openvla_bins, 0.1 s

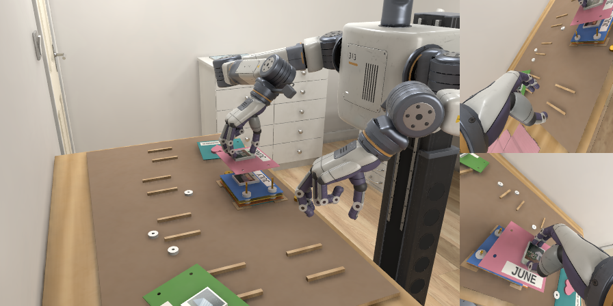R 33 -7 1071, 2 92 38, -94 14 -31, 41, tips 15 19 124, 24 74 125, 6 76 125, -11 43 56, -22 41 52. L 179 100 717, 2 92 39, 97 8 -23, 58, tips 15 -10 124, 23 -83 125, 6 -83 125, -10 -40 66, -21 -39 60. Base. Camera 518, -2 -92 -39

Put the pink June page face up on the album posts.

130 133 125 126 128 128 71 128 128 128 128 128 128 128 128 128 128 128 128 128 128 128 128 128 128 128 128 128 154 128 128 128 128 128 128 128 128 128 128 128 128 128 128 128 128 128 128
